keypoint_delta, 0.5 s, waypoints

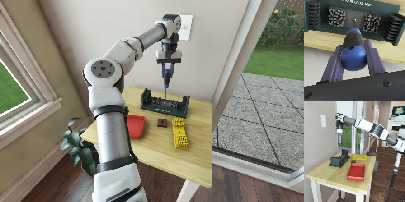R 77 289 577, 0 100 1, -100 0 -9, 32. Base. Head -14 38. Camera 503, 0 62 78, 100 0 0

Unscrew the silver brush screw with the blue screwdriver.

R498502498465500534534500466 B500500500 E501500
